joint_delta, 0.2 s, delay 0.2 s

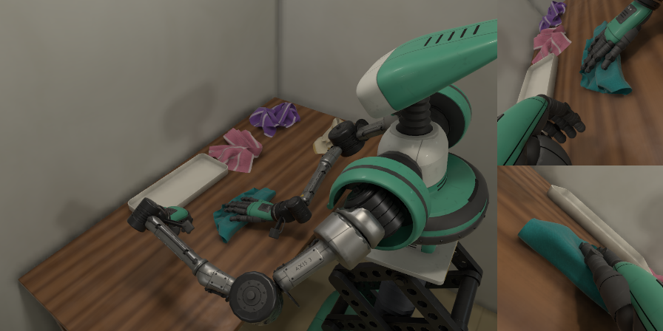R joints 62 9 -98 98 -4 -87 96, 445 112 753, 32 2 -95, 95 5 32, 29, tips 56 104 73, 27 143 97, 5 154 102, -17 142 102, -40 123 85. L joints 49 57 -31 81 98 -83 -67, 525 332 870, 2 -1 -100, -25 97 -1, 51, tips 14 -14 124, 20 -79 126, 4 -80 125, -13 -80 122, -28 -82 109. Torso joints 222. Base. Camera -70 814 1708, 46 -63 -62, -83 -56 -4

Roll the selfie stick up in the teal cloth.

R502496509476510518490502t498498503i500500500m500500499r500503496l500500500 L501499499498499499499500t500501500i501500500m500500500r500500500l500500500 B500500500
